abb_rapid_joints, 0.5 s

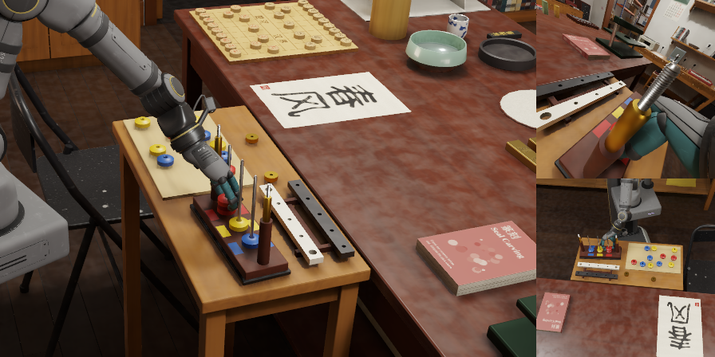R joints 16 14 -5 125 112 -33 -40, 423 -227 61, 32 -4 -95, -13 -99 0, 36, tips 13 15 104, 21 63 105, 5 63 105. Torso joints 462. Base. Camera -472 -1236 944, 60 60 -53, 74 -67 6
MoveAbsJ [15.5,14.0,-5.1,125.3,111.8,-33.4,-39.7], vmax, fine, tool0;
g_MoveTo 35.5;
Set_thumb [12.7,15.1,104.3];
Set_index [20.7,63.0,105.4];
Set_middle [5.0,63.4,105.4];
Set_torso [461.7];
Set_base [0.0,0.0,0.0];

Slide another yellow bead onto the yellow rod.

MoveAbsJ [16.0,9.7,-4.6,127.1,114.8,-34.7,-43.6], vmax, fine, tool0;
g_MoveTo 39.8;
Set_thumb [12.8,13.0,104.4];
Set_index [19.7,65.7,105.4];
Set_middle [4.9,65.4,105.4];
Set_base [0.1,0.2,0.0];
